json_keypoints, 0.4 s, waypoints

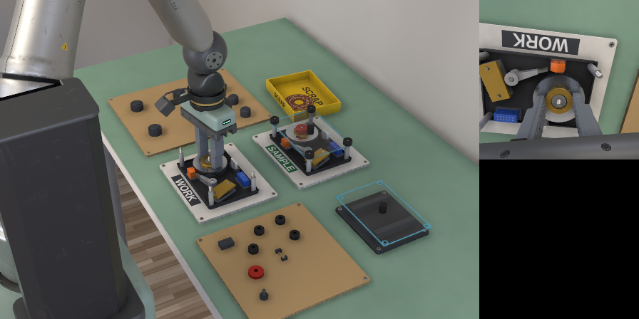R 233 -352 842, 0 0 -100, 98 19 0, 33. Base. Camera -770 95 1657, 71 -36 -60, -46 -89 -2
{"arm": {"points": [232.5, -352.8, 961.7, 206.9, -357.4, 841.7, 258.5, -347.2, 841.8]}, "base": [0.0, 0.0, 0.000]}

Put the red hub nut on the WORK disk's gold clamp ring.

{"arm": {"points": [233.1, -353.1, 964.0, 202.5, -358.3, 844.0, 264.1, -347.0, 844.1]}}
